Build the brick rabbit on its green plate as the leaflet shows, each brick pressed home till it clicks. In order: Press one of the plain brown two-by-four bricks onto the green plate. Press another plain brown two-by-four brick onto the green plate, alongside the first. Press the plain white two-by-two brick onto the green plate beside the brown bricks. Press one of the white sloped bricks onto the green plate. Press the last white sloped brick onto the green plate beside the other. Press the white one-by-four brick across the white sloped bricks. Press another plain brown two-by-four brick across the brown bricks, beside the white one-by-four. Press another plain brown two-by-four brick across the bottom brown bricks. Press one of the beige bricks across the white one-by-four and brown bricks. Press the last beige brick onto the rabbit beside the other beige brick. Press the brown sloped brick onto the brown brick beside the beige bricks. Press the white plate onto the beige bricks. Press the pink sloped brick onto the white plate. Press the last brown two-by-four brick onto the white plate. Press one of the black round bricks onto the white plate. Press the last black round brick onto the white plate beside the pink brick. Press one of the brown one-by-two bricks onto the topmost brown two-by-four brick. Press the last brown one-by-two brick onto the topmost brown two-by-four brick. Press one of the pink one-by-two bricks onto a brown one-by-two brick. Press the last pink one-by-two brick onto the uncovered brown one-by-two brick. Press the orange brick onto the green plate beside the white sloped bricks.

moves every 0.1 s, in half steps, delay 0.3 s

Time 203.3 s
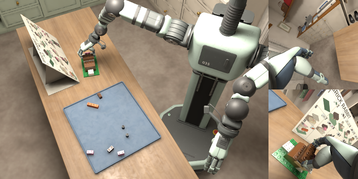C555 R429794517499600498402499478057t514504605i520574605m506574605r491536547e478692499 L564724336500600501541499591081t513510603i518411604m503411605r489410602e629652400

R504508502
R504510502t501538492
R504514504
R504516504
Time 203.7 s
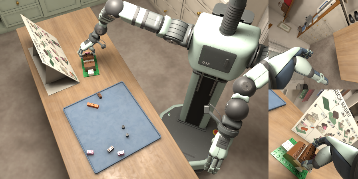C555 R429795518499600498403499478057t514504605i520574605m506574605r491536547e477695499 L564724336500600501541499591081t513510603i518411604m503411605r489410602e629652400

R506520506
R506524506
R506528506
R506528508
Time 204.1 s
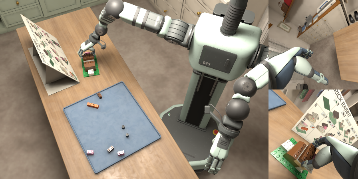C555 R429796518498600498403498478057t514504605i520574605m506574605r491536547e477696499 L565724336500600501541499591081t513510603i518411604m503411605r489410602e628652400

hold
hold
hold
R506512502t501525497i499487499m499488498
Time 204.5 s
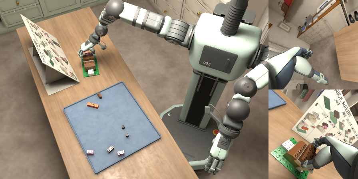C555 R429797518498600498403497478057t514503605i520573605m506573605r491536547e477697500 L565724336500600501541499591081t513510603i518411604m503411605r489410602e628652400

R504500498t500506500i500497500m500497500
R502500498t500499500i500501500m501500500
Rm500501500
Rt500501500i500501500m500501500
R506496500t500501500i500501500m500501500
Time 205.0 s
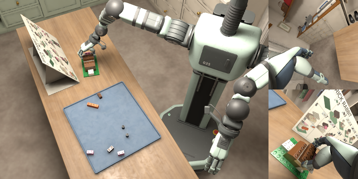C555 R429797518499600498402498478058t513503604i520574605m505574605r491536547e477696499 L565724336500600501541499591081t513510603i518411604m503411605r489410602e628652400

R504490500t500497500i500504500m500504500
R502482500t500493500i500508500m500508500r500499503
R502472500t500492500i500508500m500509500r500499504
R502466502t499496500i500505500m500505500r500499504
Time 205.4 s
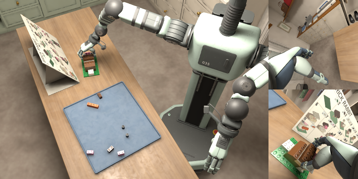C555 R429797518499600498402499478062t513501604i520576605m506576605r491536547e477696499 L564724336500600501541499591081t513510603i518411604m503411605r489410602e629652400

R502470502i500501500r500499505
R502480502t499502500
R502490500t500501500r500499503
Rr500500502
